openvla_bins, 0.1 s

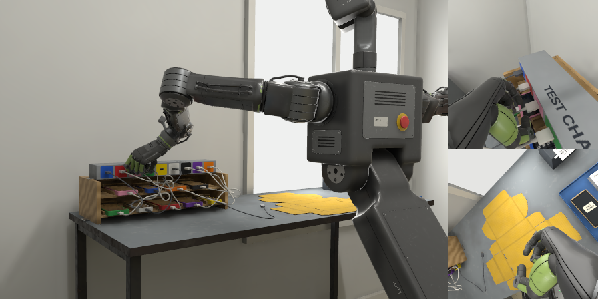R 527 -41 1807, -77 43 -46, 1 74 68, 8, tips 17 30 107, 18 64 108, 6 44 74, -10 40 66, -21 39 59. L -291 87 1467, -27 87 41, 82 -1 57, 12, tips 17 -28 107, 17 -66 108, 6 -44 71, -10 -40 65, -22 -39 58. Base. Camera 303, 1 -100 -5

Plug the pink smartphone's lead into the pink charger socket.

128 128 128 128 128 128 23 128 128 128 128 128 128 128 128 128 128 128 128 128 128 128 128 127 127 128 128 128 27 128 128 128 128 128 128 128 128 128 128 128 128 128 128 128 128 128 128
